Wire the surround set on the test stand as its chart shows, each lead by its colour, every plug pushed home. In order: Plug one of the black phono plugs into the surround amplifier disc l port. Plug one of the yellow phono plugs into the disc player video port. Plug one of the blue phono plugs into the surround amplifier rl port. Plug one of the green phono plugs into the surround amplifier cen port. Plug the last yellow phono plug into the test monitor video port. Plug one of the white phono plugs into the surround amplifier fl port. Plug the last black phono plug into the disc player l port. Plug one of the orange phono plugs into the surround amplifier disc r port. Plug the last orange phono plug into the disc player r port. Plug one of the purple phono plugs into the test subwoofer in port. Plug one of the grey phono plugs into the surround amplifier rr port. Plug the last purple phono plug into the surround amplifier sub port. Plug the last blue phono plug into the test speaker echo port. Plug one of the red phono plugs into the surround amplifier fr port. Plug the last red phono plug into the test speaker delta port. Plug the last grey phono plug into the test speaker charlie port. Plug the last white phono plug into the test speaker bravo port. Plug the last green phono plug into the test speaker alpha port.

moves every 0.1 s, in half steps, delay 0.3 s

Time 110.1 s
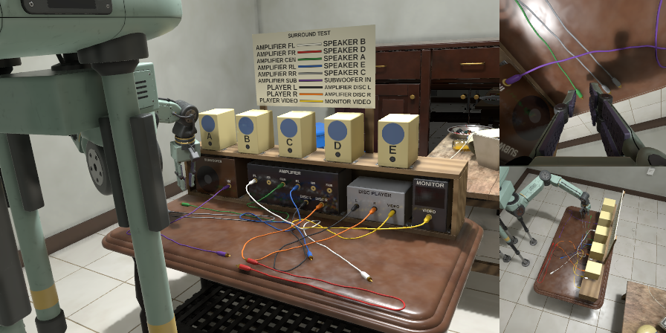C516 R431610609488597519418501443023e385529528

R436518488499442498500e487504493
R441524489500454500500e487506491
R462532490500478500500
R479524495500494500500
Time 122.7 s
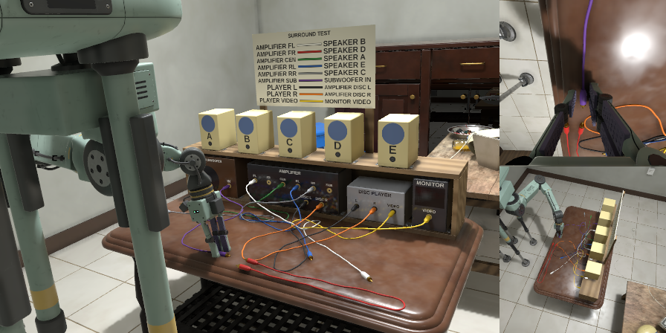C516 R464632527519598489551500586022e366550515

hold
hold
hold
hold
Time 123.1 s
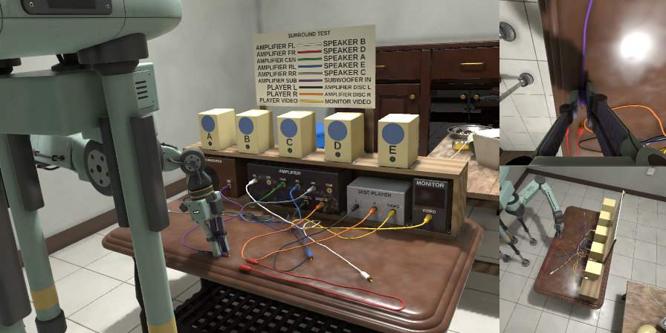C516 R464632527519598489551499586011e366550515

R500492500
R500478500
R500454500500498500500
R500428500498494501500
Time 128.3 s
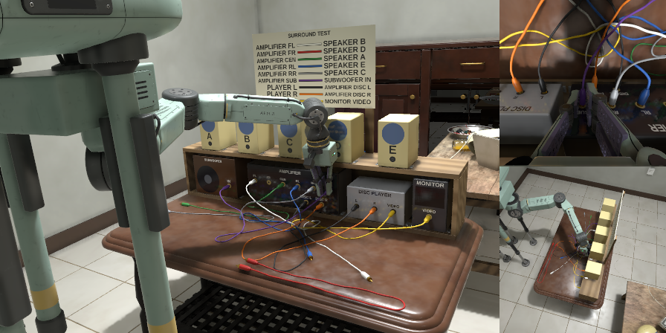C516 R543610571513597520417500555010e446539543

hold
hold
R499496494
R494486488498500501500
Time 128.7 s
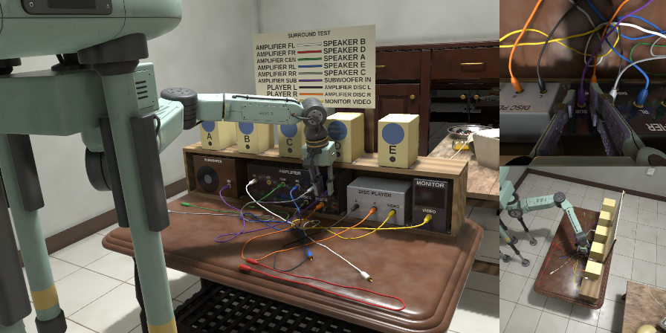C516 R542610571514597521416500555023e446538543

R484478472496508502500
R472478454496520502500
R466484446496536502500e449482501
R468490449497552504500
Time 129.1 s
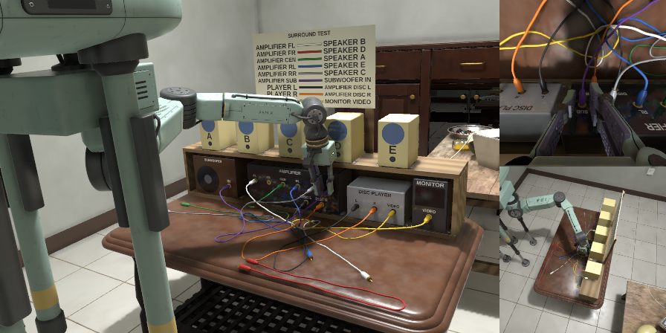C516 R542609570513597521416500555023e445538543

R474492453497562504500
R478494457496562504500
R481496458496564506500e478504500
R485496456496564506500e487502500
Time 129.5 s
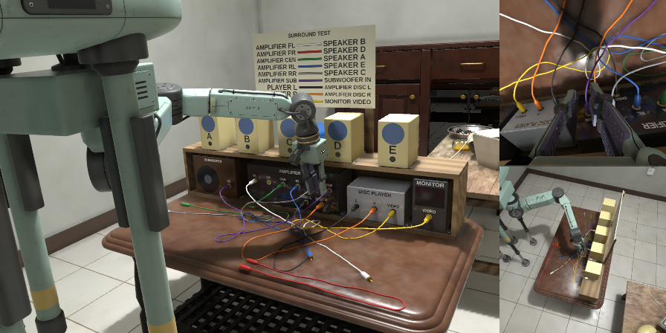C516 R535605559516597515434499575023e435535543

R486496458498564505500e487504500
R486496458498564505500e496502500
R489496456499562507500
R491496455501564506500
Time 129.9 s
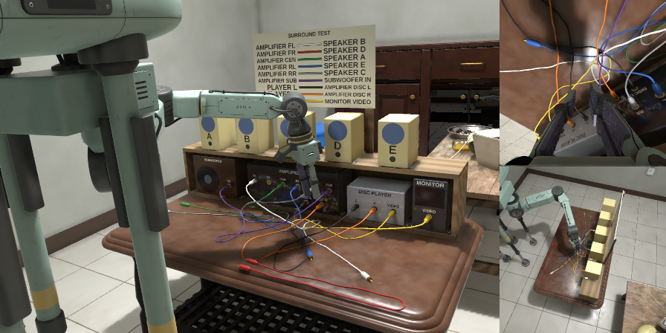C516 R531603550517598505476500597023e430536543

R491496455500564504500
R492496457500564504500e509498500
R493498454503564505500
R494498454503562505500
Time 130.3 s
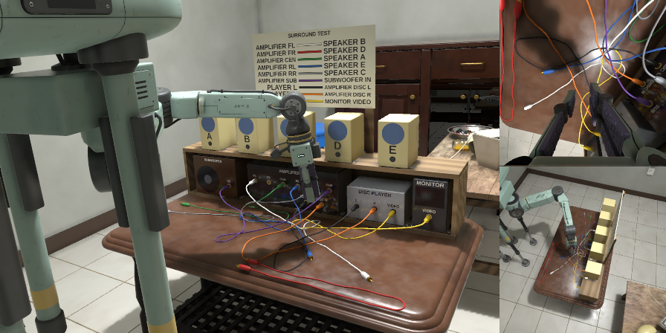C516 R528603540514599497524499597023e429537543

R494502454503564505500
R494508454504564504500e516502501
R495514455504564503500e518500500
R497522459504562503500
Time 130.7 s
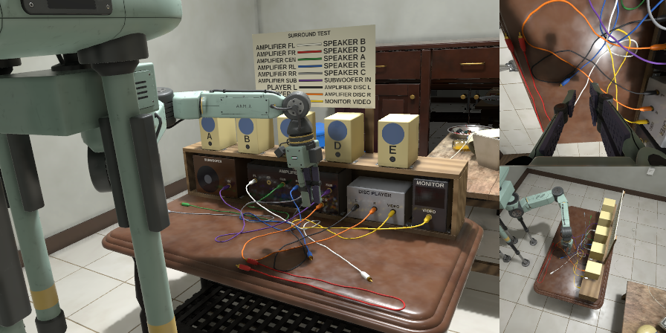C516 R526602530508599494566500575023e432537544

R498536465504558503500
R498552470504554503500
R498556479503540501500e516526501
R499548489502520499500e509516500
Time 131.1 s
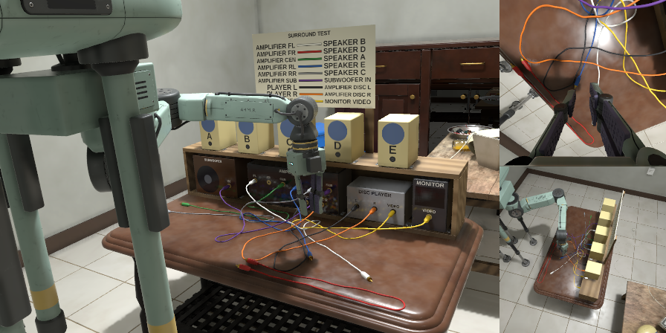C516 R525605521502600495594500535023e436538544

R500532496
R499514498
hold
hold
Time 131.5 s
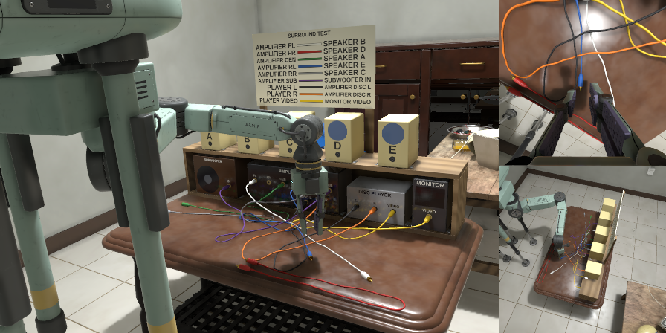C516 R525616516500600497600500506023e439544544

hold
hold
R500510482500500500496
R499522462
R497532454
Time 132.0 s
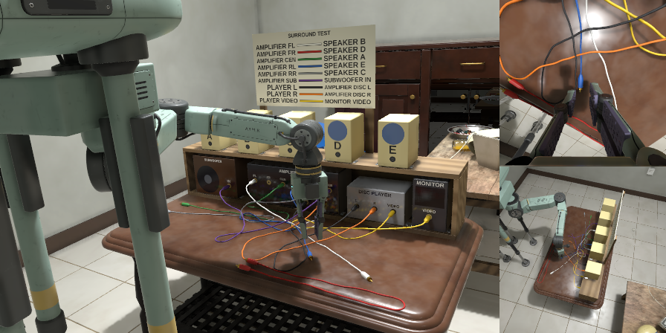C516 R525618516500600496600500506023e439544544

R497534459
R499536471
R501536484
R500534491
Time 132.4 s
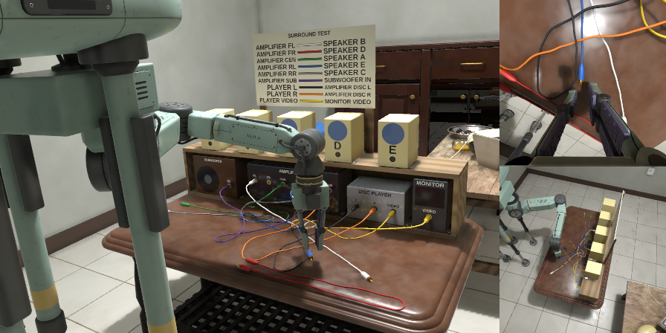C516 R525623508500600497600500506019e441547544

R499528498
R500518500
R500510500
hold
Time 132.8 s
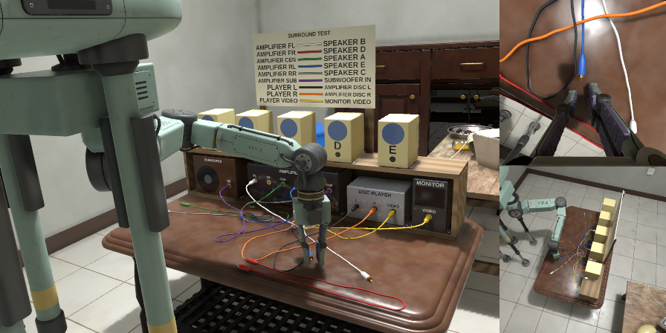C516 R524631505500600496600500506019e444552544

R500502500
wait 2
R497500513
R497498526
R497498530
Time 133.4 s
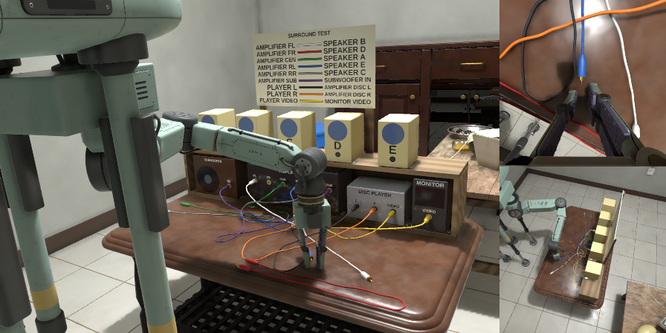C516 R525633505500600497600500506019e444553543

R497500530
R498500532
R498500532
R497500530
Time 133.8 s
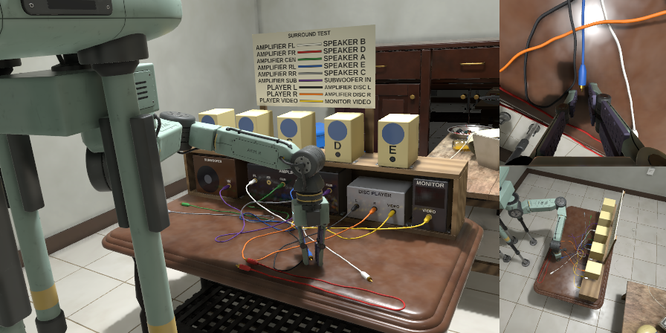C516 R524632509500600496600500506019e442553544

R497500529
R497500517
hold
hold
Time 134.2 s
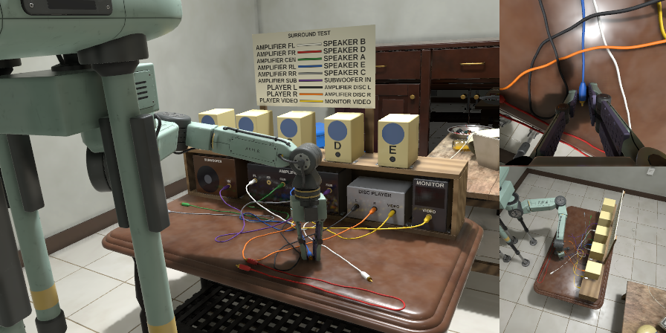C516 R524632516500600496600500506019e439553544

hold
hold
R500500500500500500481
hold
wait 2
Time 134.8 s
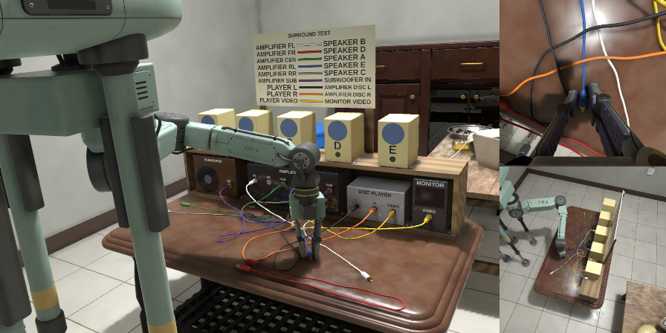C516 R523632518500600496600500506019e438553544

hold
hold
R500490500
R500476500
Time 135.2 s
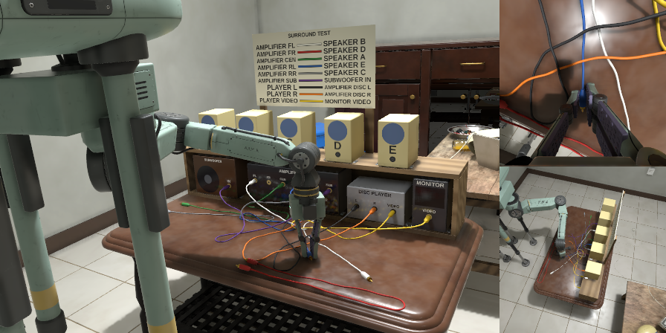C516 R523632518500600496600500506011e438553544

R500454500500494500500
R500428500500484500500
R503418501500470500500
R505420502498452501500e497452499
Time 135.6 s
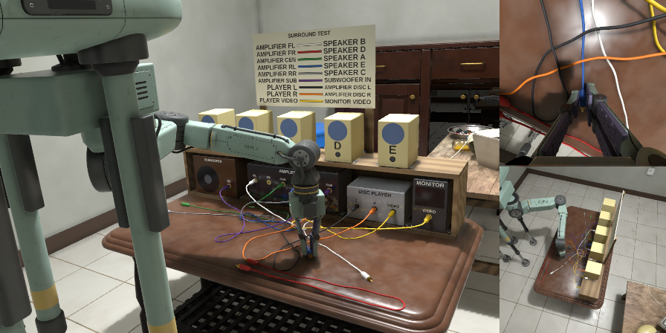C516 R523630518500600496600500506010e437552544

R510430506498440501500
R518436509500434500500
R525446510500434500500
R535454511500436500500e527470495
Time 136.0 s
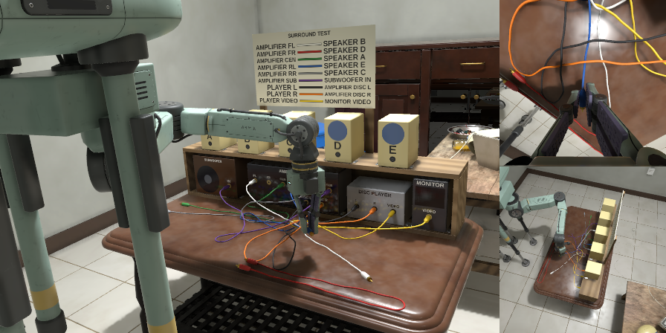C516 R524616518501600497597500522010e436544544

R543460514500436500500e535468494
R547464517500436500500e537472493
R551468517499434498500e538478492
R554472518499434498500e546482490
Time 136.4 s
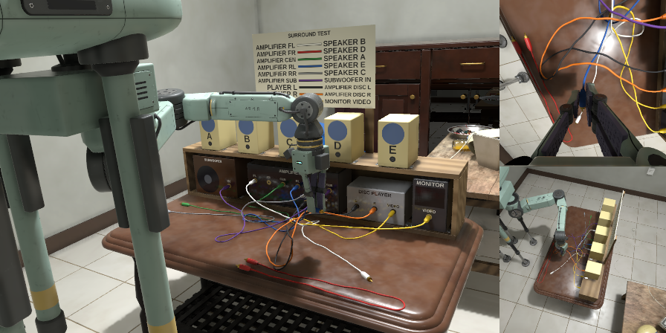C516 R529601521503600497571500571010e440537543

R554474518500436500500e546480488
R556476517502436499500e551480485
R558478518502436499500e550482484
R556478519502436499500e549484482
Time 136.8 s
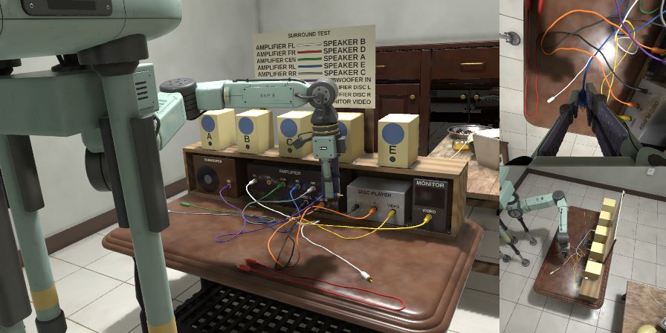C516 R540594524504600498528501596010e449532541

R556478519501436497500e553486480
R560478517501436497500e555486477
R561478519502436499500e560488472
R562478520502434499500e562492468
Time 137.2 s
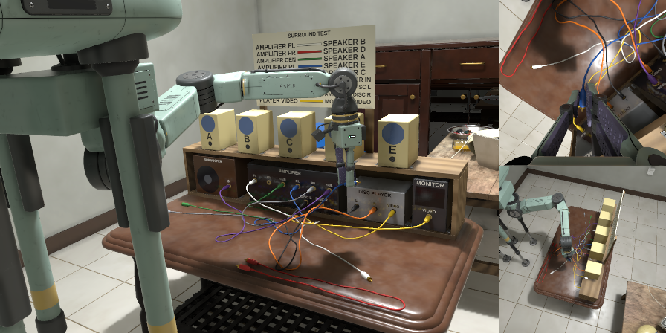C516 R553589528504600501479500598010e461528538

R564482526502440499500e567496464
R571484534502450499500e576504455
R565490539502464499500e573510454
R547498539502482499500
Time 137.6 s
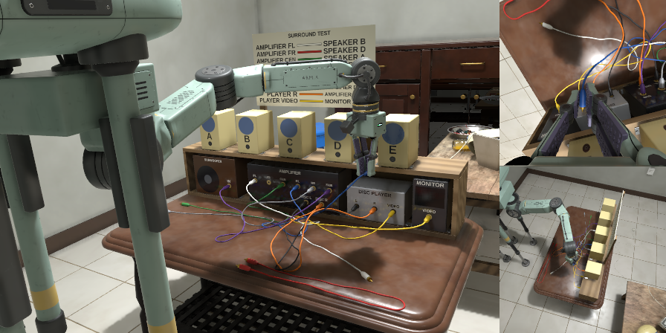C516 R566584532503600503435500576010e474526531

R523502529
R510502515
hold
hold
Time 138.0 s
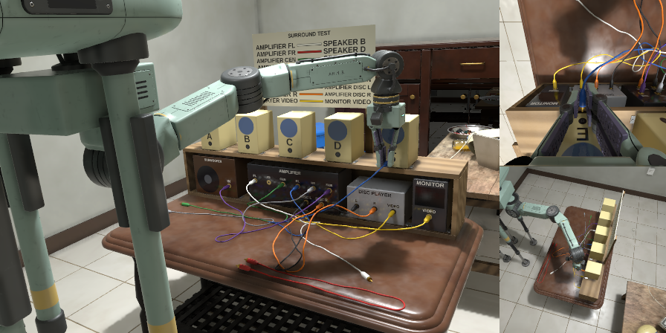C516 R579581540502600504417500555010e489528522

hold
hold
R503500501
R503500505
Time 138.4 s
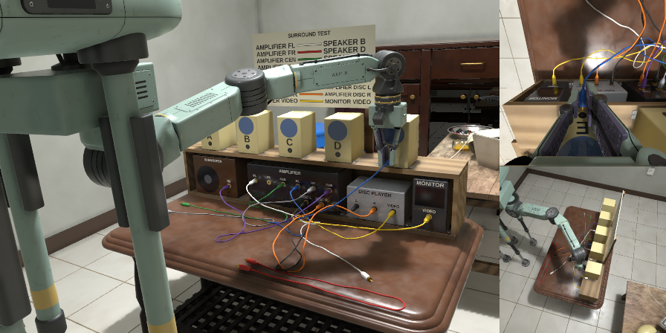C516 R580582542503600505417500555010e491528521

R505500509
R505500511
R506500508
R506500508
R507498510
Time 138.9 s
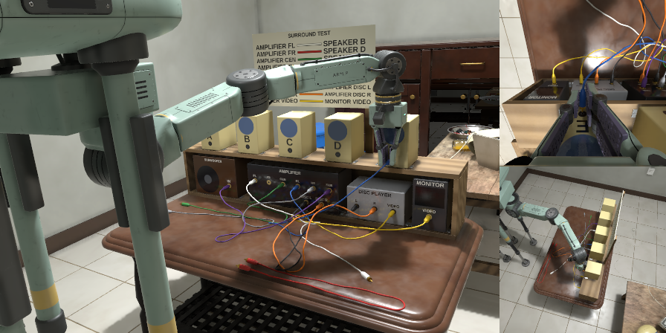C516 R581582543503600504417500555010e492529520

R508498512501500497500
R509498513
R509498513
R510498515
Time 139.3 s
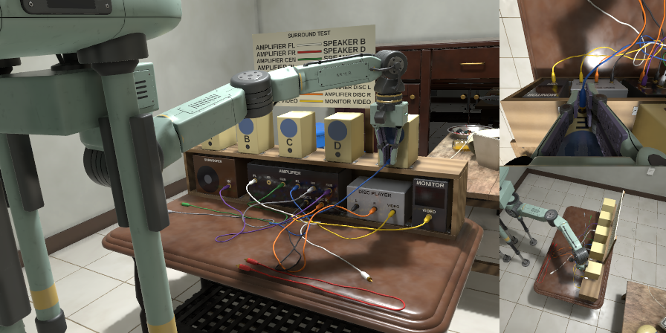C516 R582582544502600504417499555010e494530518

R508498512
R509498513
R500500500500500500500
R500500500504500498500
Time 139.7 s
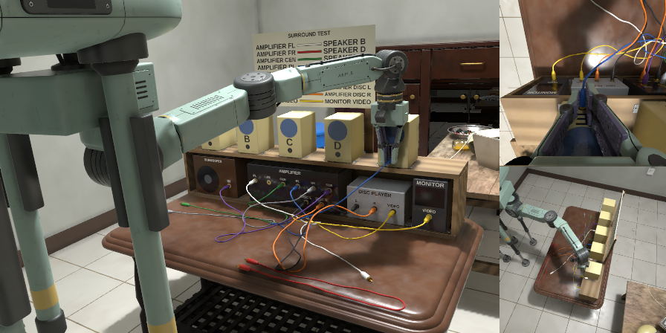C516 R583582546502600503417500555010e496530516

hold
hold
hold
hold
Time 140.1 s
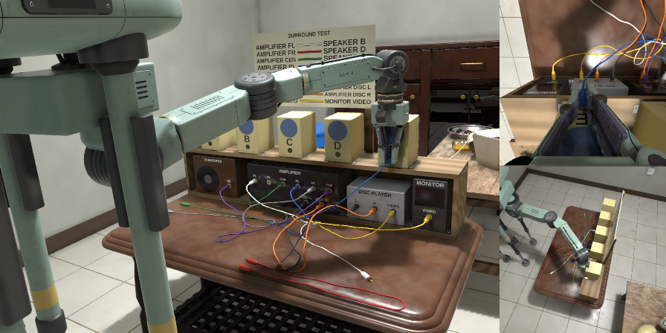C516 R583582546502600503416500555010e496530517

R501498502499500498512
R501498502501500497500
hold
hold
R499498498
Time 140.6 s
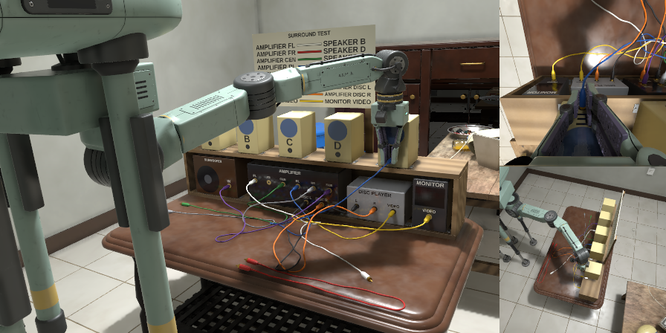C516 R583582546502600504416500555012e496530517

R496486496
R490474489499500503500
R465468475499498503500
R438474462500492500500
